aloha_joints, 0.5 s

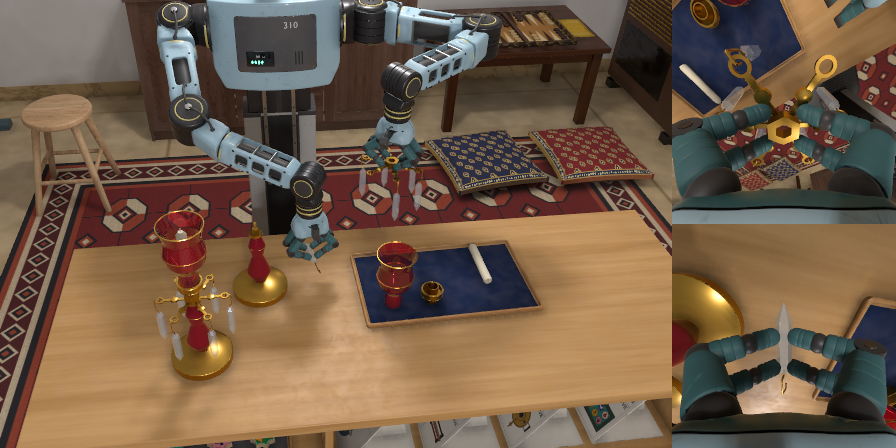R joints 64 -1 -92 61 -113 76 142, 465 56 65, 1 1 -100, -23 97 0, 6, tips 19 -11 108, 19 11 108, -19 11 108, -19 -11 108. L joints 91 70 -92 124 -88 88 -66, 392 251 262, -3 -4 -100, -48 -87 5, 21, tips 19 18 109, 19 -19 109, -19 -18 109, -19 18 109. Torso joints 734. Base. Camera 1660 -7 1118, -78 8 -62, 10 100 1
[1.584, 1.227, -1.599, 2.156, -1.534, 1.538, -1.149, 0.19, 0.019, 0.018, 0.109, 0.019, -0.019, 0.109, -0.019, -0.018, 0.109, -0.019, 0.018, 0.109, 1.119, -0.017, -1.608, 1.073, -1.970, 1.325, 2.482, 0.05, 0.019, -0.011, 0.108, 0.019, 0.011, 0.108, -0.019, 0.011, 0.108, -0.019, -0.011, 0.108, 0.734, 0.000, 0.000, 0.000]

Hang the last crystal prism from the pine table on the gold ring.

[1.582, 1.276, -1.593, 2.246, -1.538, 1.548, -1.100, 0.06, 0.019, 0.009, 0.103, 0.020, -0.006, 0.101, -0.018, -0.006, 0.101, -0.018, 0.006, 0.101, 1.216, 0.075, -1.609, 1.298, -1.931, 1.353, 2.078, 0.00, 0.019, -0.009, 0.107, 0.019, 0.008, 0.106, -0.019, 0.008, 0.106, -0.019, -0.008, 0.106, 0.734, 0.000, 0.000, 0.000]
